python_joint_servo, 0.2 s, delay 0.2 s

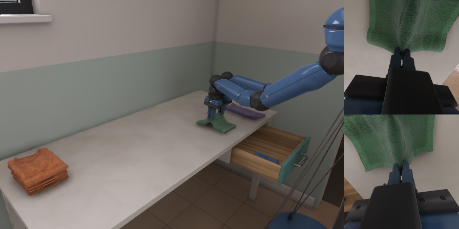R joints -15 40 61 -1 -97 -73, 655 -66 877, 7 -1 -100, 100 -4 7, 9. L joints -17 43 56 -1 -95 -75, 660 43 877, 6 0 -100, -100 4 -6, 8. Torso joints 667. Base. Camera -63 1225 1484, 60 -69 -40, -75 -66 2
right.servo_j([-0.264, 0.699, 1.056, -0.023, -1.692, -1.268])
right.gripper.move(0.009)
left.servo_j([-0.297, 0.744, 0.974, -0.021, -1.659, -1.317])
left.gripper.move(0.008)
torso.move(0.667)
base.move(0.000, 0.000, 0.000)

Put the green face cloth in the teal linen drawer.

right.servo_j([-0.283, 0.603, 1.398, -0.055, -1.828, -1.263])
right.gripper.move(0.004)
left.servo_j([-0.318, 0.628, 1.349, -0.054, -1.803, -1.310])
left.gripper.move(0.006)
